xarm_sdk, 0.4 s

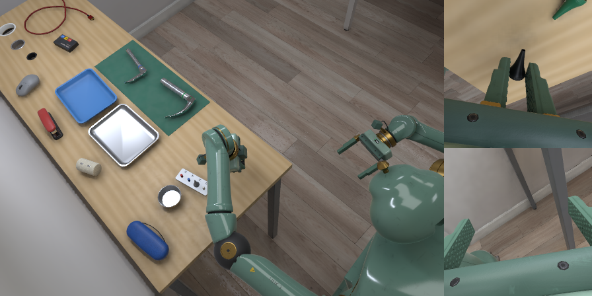R 412 -249 756, 33 88 -35, 90 -41 -17, 110. L 666 22 856, -7 -29 -95, 67 -73 17, 19. Camera 264 379 1874, 41 -30 -86, -73 -67 -11
right.set_servo_cartesian([412.1, -249.4, 756.1, -153.6, -67.2, 41.0])
right.set_gripper_position(850)
left.set_servo_cartesian([665.7, 22.4, 855.6, 169.8, 14.1, 40.1])
left.set_gripper_position(151)

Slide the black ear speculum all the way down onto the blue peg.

right.set_servo_cartesian([412.0, -249.4, 756.1, -153.6, -67.2, 41.0])
left.set_servo_cartesian([684.1, 46.2, 862.0, 165.9, -2.3, 32.6])
left.set_gripper_position(115)
